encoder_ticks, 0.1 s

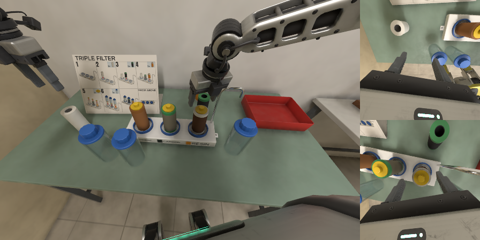R joints 127 42 -126 116 -83 62 60, 442 -169 211, 26 3 -97, 13 -99 0, 80. L joints 110 46 -97 74 -79 101 0, 518 308 292, 0 0 -100, -46 -89 0, 66. Torso joints 418. Base. Head -12 48. Camera 117 -16 490, 66 -14 -74, -21 -98 0
3492,2524,610,3367,1105,2759,2731,80,3297,2569,940,2885,1151,3193,2051,66,418,0,0,2048,1911,2593

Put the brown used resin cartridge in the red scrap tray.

3443,2531,622,3373,1056,2753,2753,80,3297,2568,939,2884,1151,3192,2051,66,419,0,0,2048,1911,2593
